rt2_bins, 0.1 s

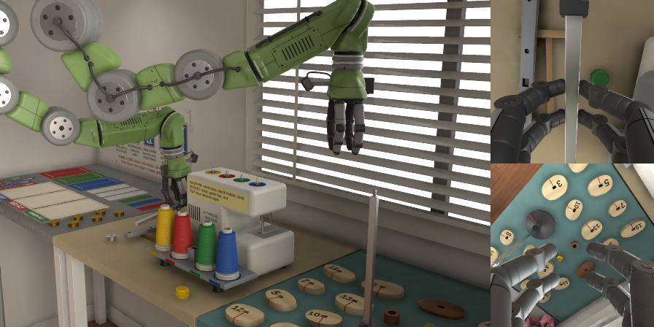R 464 -587 391, 0 0 -100, 66 75 0, 30, tips 19 -23 147, 18 23 146, -18 23 146, -18 -23 146. L 548 69 106, 13 -1 -99, 6 -100 2, 7, tips 18 11 145, 18 -12 146, -18 -12 146, -18 11 145. Base. Camera -457 -1275 606, 67 71 -22, 73 -69 1

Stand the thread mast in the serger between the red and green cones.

0 128 128 128 128 128 128 195 128 128 128 128 128 128 128 128 128 128 128 128 116 121 142 127 113 128 255 128 128 128 128 128 128 128 128 128 128 128 128 128 128 128
